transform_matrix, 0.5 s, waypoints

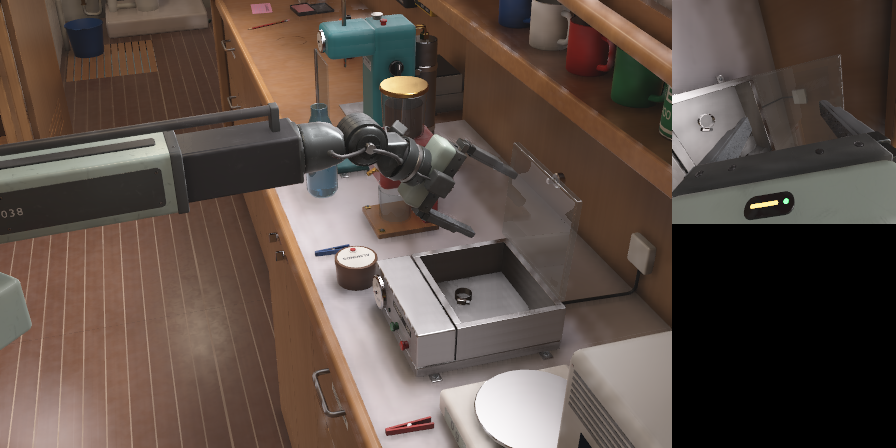R 698 -598 1092, 59 -59 -56, 39 -40 83, 108. Camera -412 -986 1750, 73 45 -52, 51 -86 -3
matrix: 0.710 0.388 0.587 0.698 0.704 -0.399 -0.588 -0.598 0.006 0.831 -0.556 1.092; gripper: 0.108

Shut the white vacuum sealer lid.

matrix: 0.709 0.287 0.644 0.735 0.705 -0.298 -0.644 -0.635 0.007 0.911 -0.413 1.128; gripper: 0.109
